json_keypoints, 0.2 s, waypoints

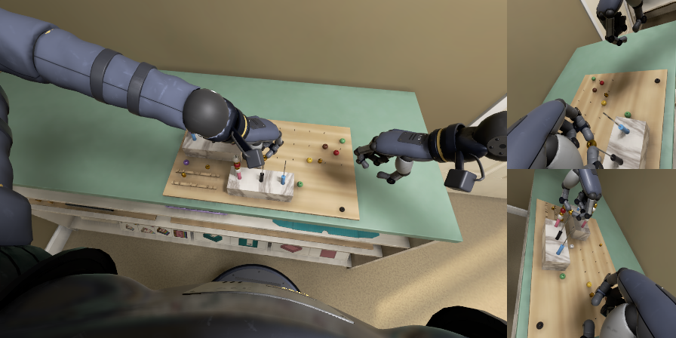R 404 -221 161, -6 4 -100, 57 82 0, 11, tips 18 28 107, 17 65 108, 7 44 74, -10 40 66, -22 39 59. L 407 25 158, -5 -5 -100, -71 70 0, 2, tips 18 -34 106, 19 -57 108, 6 -45 63, -10 -42 56, -22 -41 51. Base. Head 8 60. Camera 117 9 609, 50 7 -86, 14 -99 0
{"right": {"points": [411.3, -225.7, 280.9, 395.3, -233.7, 161.3, 412.9, -208.1, 161.2], "thumb": [17.6, 28.5, 106.5], "index": [17.3, 65.3, 108.3], "middle": [6.6, 43.8, 74.0], "ring": [-9.7, 40.0, 66.0], "little": [-21.5, 38.9, 59.5]}, "left": {"points": [412.2, 30.8, 277.5, 399.0, 32.9, 157.7, 414.5, 17.5, 157.7], "thumb": [18.3, -34.1, 105.8], "index": [18.6, -57.1, 108.0], "middle": [6.3, -44.8, 62.9], "ring": [-9.8, -42.0, 56.2], "little": [-21.9, -41.4, 51.0]}, "base": [0.0, 0.0, 0.000], "head": [0.143, 1.044]}

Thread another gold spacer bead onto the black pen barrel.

{"right": {"points": [411.3, -224.4, 281.0, 395.6, -232.1, 161.3, 412.8, -207.2, 161.3], "thumb": [17.6, 28.7, 106.8], "index": [17.3, 65.2, 108.3], "middle": [6.5, 43.5, 73.6], "ring": [-9.8, 40.0, 65.9], "little": [-21.4, 38.9, 59.5]}, "left": {"points": [412.1, 31.8, 269.3, 399.6, 33.1, 149.6, 413.9, 19.1, 149.6], "thumb": [18.4, -37.8, 103.3], "index": [19.9, -50.2, 104.1], "middle": [6.3, -44.8, 62.8], "ring": [-9.9, -42.2, 56.0], "little": [-21.6, -41.4, 51.0]}}
